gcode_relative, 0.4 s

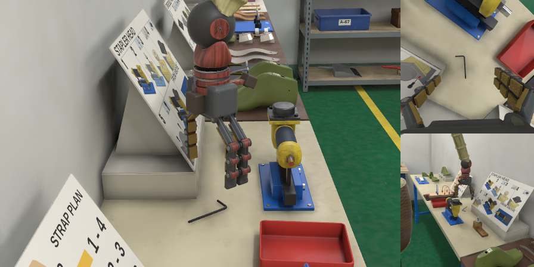R 638 273 899, 1 1 -100, -61 79 0, 132. Base. Camera 583 1171 1355, 8 -92 -39, -100 -7 -3

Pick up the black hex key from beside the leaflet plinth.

G91 G1 X-5.4 Y-10.1 Z-17.1 A-0.1 B0.1 C0.2 S92.0
